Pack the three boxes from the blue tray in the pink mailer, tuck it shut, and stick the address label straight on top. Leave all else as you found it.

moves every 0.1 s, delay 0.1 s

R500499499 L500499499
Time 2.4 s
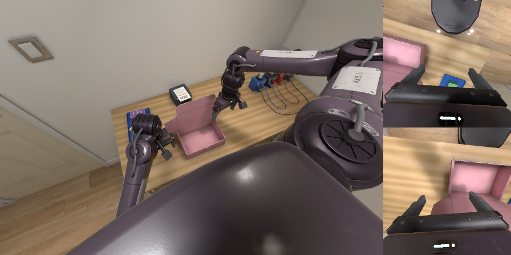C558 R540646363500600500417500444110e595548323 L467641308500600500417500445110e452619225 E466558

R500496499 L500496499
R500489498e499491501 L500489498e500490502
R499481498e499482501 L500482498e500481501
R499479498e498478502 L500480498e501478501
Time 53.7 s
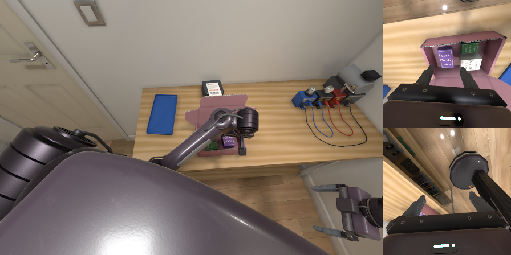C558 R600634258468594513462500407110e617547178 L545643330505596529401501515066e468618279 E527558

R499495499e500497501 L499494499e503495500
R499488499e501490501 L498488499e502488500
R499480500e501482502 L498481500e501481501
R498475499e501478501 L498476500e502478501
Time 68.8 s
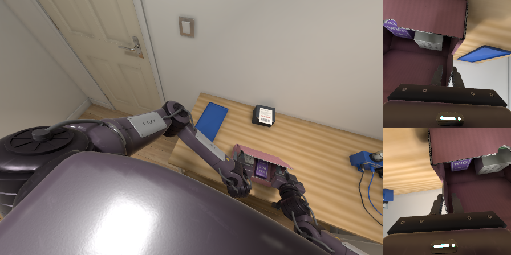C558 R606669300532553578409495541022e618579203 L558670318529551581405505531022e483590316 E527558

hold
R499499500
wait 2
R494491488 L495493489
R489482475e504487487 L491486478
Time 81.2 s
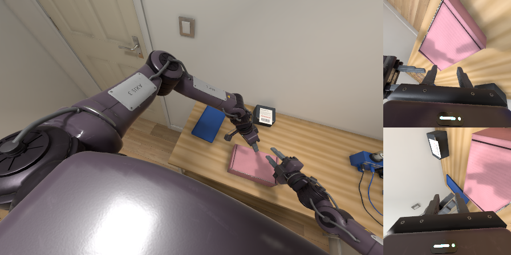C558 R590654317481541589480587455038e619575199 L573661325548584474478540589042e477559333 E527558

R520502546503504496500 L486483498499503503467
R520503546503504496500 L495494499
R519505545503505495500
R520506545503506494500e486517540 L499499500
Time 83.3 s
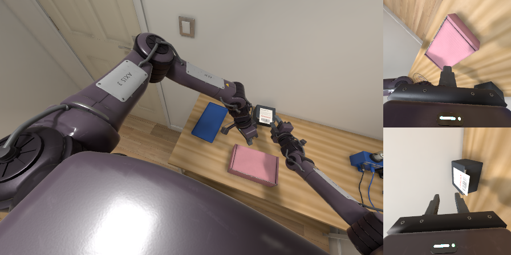C558 R613662365507530595492595470038e601594238 L568653324542586472479539590000e473552335 E527558

R498520499e496521505 L499520500e503521499
R499523500e494524506 L499524500e503525499
R499522500e494523506 L498523499e503524499
R498519499e496521504 L498519499e502521499
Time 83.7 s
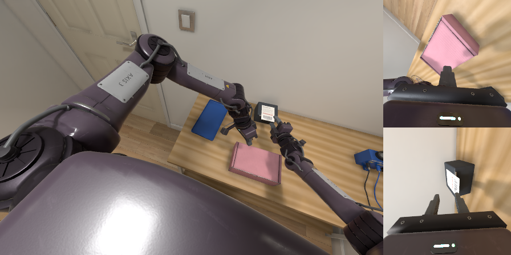C558 R613663365507531595492595470038e600594239 L567654324542586472479539590000e474551335 E527558

R498516498e498519503 L499517499e502520499
R499512498e501517502 L499512499e502517500
Re502510502 L499505499e501509500
Le502504500
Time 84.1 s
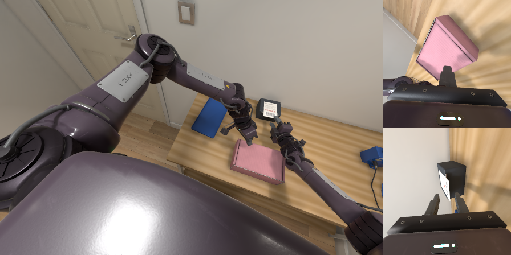C558 R613662365507530595492595470038e601594238 L568653324542586472479539590000e474551335 E527558

R499498499
hold
hold
R499502510501500500500
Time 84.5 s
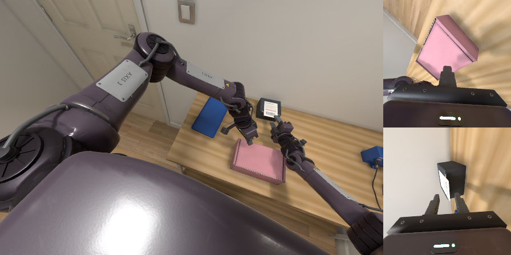C558 R613662365507530595492595470038e602595238 L568653324542586472479539590000e474552335 E527558

R500505521
R500506525
R500505521500500501500
R498502511
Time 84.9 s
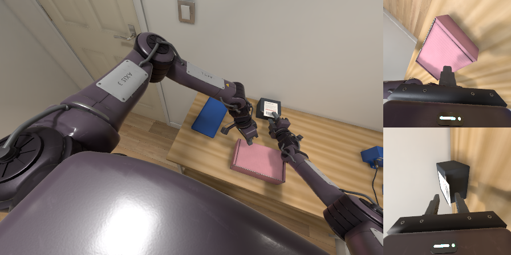C558 R613665375506530595491595471038e590597251 L568653324542586472479539590000e474552335 E527558

hold
hold
R500498497500500499462
hold
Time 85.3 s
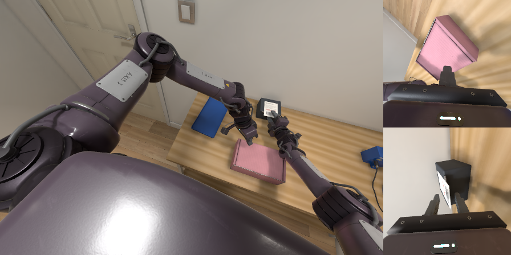C558 R613665376506530595491595471038e589597252 L568653324542586472479539590000e474552335 E527558

hold
hold
hold
hold
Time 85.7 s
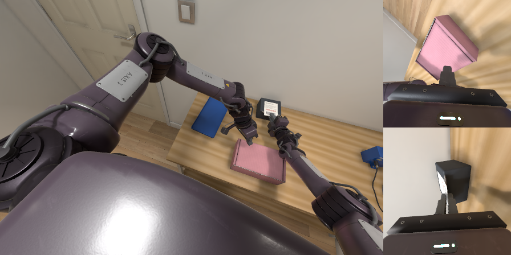C558 R614664376507529596491596472000e589596253 L568653324542586472479539590000e474552335 E527558

hold
hold
R499493498
R499483498
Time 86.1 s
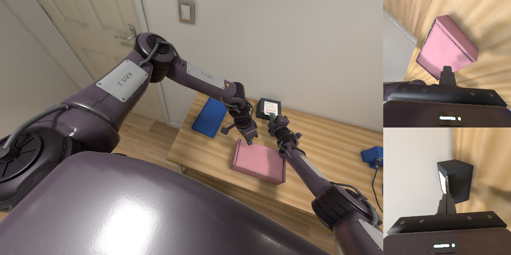C558 R614664376507529595491595471000e590596251 L568653324542586472479539590000e474552335 E527558

R499475498
R498473497
R497466495502501500500
R495460491504501500500
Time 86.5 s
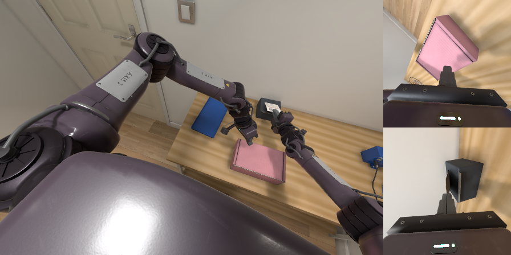C558 R613654376507529595491595471000e598593246 L568653324542586472479539590000e473552335 E527558

R489469475505501499500e523492472
R481483459506502498500
R477494451505501499500
R476498451505501499500
